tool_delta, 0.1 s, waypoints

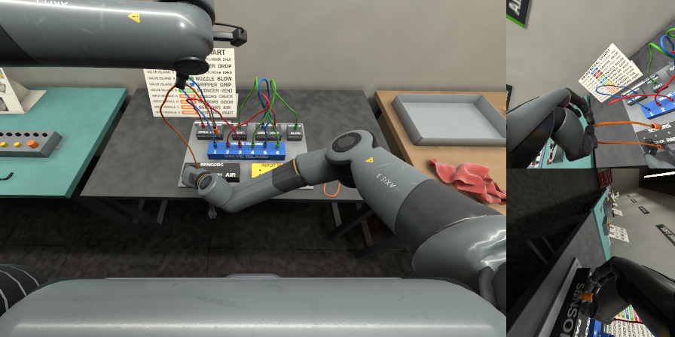R -194 640 374, 8 77 63, -98 -6 19, 21, tips 16 28 123, 25 66 125, 6 66 125, -14 66 121. L -167 273 405, -32 94 -10, 33 1 -94, 0, tips 18 -38 108, 24 -52 109, 6 -45 63, -14 -43 56. Base. Head 0 57. Camera 714, 0 84 54, 100 0 0

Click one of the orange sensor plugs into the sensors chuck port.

R500500497501500499501t500500500i500499500m500500500r500500500 L501500500501500501501t500494497i499505497m500500501r500500500 B500500500
